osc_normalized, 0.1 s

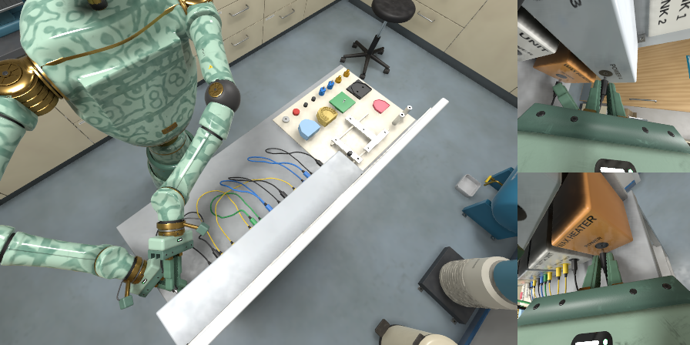R 585 -271 48, 71 39 -59, 3 -85 -52, 12. L 586 -259 165, 73 -57 -39, 0 -56 83, 13. Base. Camera 718 -127 855, -29 31 -91, 67 75 4

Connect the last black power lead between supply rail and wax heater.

[0.033, 0.003, 0.000, 0.000, 0.000, 0.000, 0.99, 0.034, 0.001, -0.001, 0.000, 0.000, 0.000, 1.00, 0.000, 0.000, 0.000]
